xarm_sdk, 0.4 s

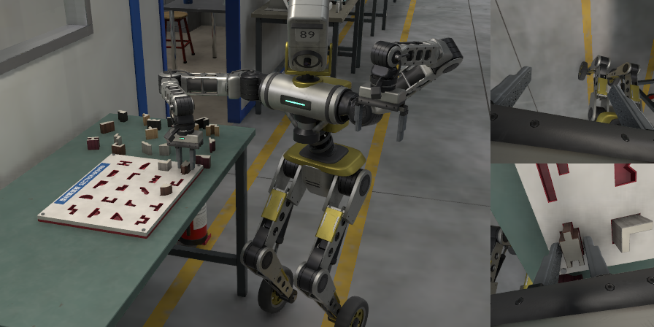R 373 -257 41, 0 0 -100, 35 -94 0, 33. L 302 385 294, 0 0 -100, 0 -100 0, 110. Base. Camera 1714 1011 907, -72 -55 -42, -60 80 -1
right.set_servo_cartesian([373.1, -257.1, 41.5, 179.8, 0.1, 20.7])
right.set_gripper_position(254)
left.set_servo_cartesian([302.3, 384.8, 294.0, -180.0, -0.1, 0.1])
left.set_gripper_position(850)
base.move(0.0, 0.0, 0.0)

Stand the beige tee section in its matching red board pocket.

right.set_servo_cartesian([373.2, -257.1, 54.7, 179.8, 0.1, 20.7])
right.set_gripper_position(292)
left.set_servo_cartesian([302.4, 384.7, 294.1, -180.0, -0.1, 0.1])
